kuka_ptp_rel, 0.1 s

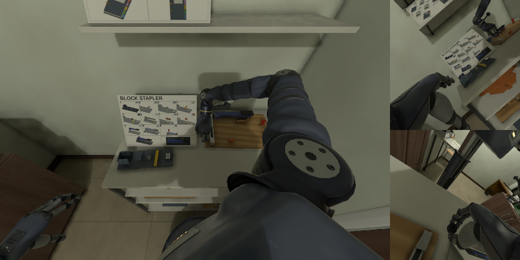R joints 85 67 -114 87 125 -79 -122, 400 -377 899, 0 0 -100, -65 76 0, 15, tips 15 32 124, 24 64 126, 6 60 124, -10 43 56, -22 42 51. L joints 108 81 -146 124 -128 -5 -164, 424 225 957, 27 -32 -91, -58 70 -42, 96, tips 15 12 123, 21 -106 124, 4 -106 125, -13 -107 122, -28 -104 102. Torso joints 759. Base. Head -41 49. Camera 110 -51 1467, 49 -42 -76, -65 -76 0

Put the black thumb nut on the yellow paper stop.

R: PTP_REL {A1 -0.65, A2 -2.51, A3 0.78, A4 1.49, A5 -0.59, A6 0.07, A7 0.87}
R: GRIP(0.5)
L: PTP_REL {A1 -0.16, A2 -0.07, A3 0.17, A4 -0.04, A5 0.10, A6 0.02, A7 -0.05}
